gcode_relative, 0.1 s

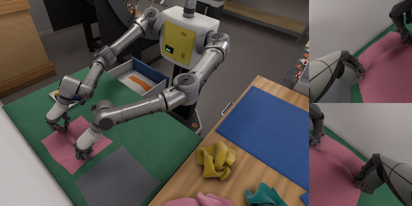R 863 -104 836, 2 0 -100, 100 3 2, 0, tips 16 34 133, 25 49 134, 6 49 134, -11 46 60. L 852 90 837, 2 0 -100, -100 4 -2, 2, tips 18 -49 133, 26 -68 135, 7 -66 135, -11 -44 64. Base. Camera 992 555 1593, -55 -44 -71, -67 74 6

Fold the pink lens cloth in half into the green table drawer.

T2 G91 G1 X-0.7 Y0.1 Z0.7 A0.0 B0.0 C0.0 S12.9
T2 M100 (thumb) 0.2 1.0 0.0
T2 M100 (ring) 0.0 -0.5 1.6
